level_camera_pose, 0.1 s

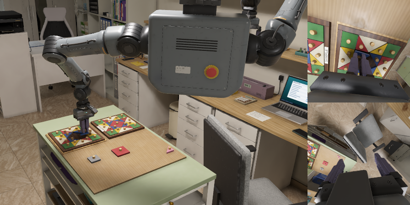R 459 335 1579, 0 100 0, 99 0 -17, 94. L -346 799 1514, 0 100 0, -77 -1 -64, 11. Base. Camera 866, 1 39 92, 100 -2 0
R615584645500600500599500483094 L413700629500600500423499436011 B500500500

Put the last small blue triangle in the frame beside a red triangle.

L412703630499600500427499432000
